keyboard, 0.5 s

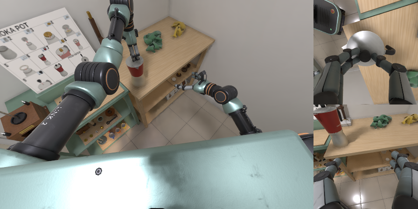R 168 513 430, -53 45 71, 80 1 60, 118, tips 0 -68 145, 12 67 146, -12 67 146. L -129 432 533, 1 100 -2, -44 2 90, 25, tips 0 21 145, 12 -22 146, -12 -20 146. Base. Camera 1429, 0 88 47, 100 0 0

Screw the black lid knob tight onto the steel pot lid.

L> a20 r30 w6 i6 z26 thumb 0 10 0 index 0 -8 0 middle 0 -9 0
